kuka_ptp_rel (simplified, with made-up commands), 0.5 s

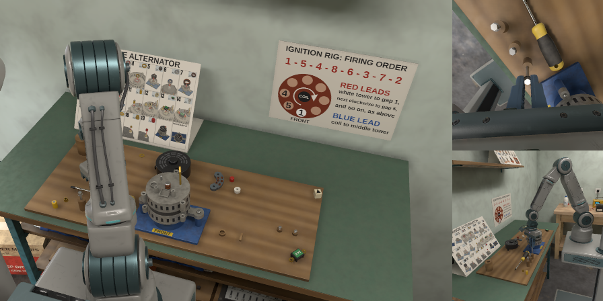R joints -23 21 10 131 -7 29 -23, 377 194 121, 0 1 -100, 88 -48 0, 9. Torso joints 589. Base. Camera -416 -314 1087, 73 17 -67, 26 -96 4

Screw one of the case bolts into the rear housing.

PTP_REL {A1 12.77, A2 -12.98, A3 5.04, A4 0.66, A5 3.80, A6 12.51, A7 -33.37}
GRIP(0.4)
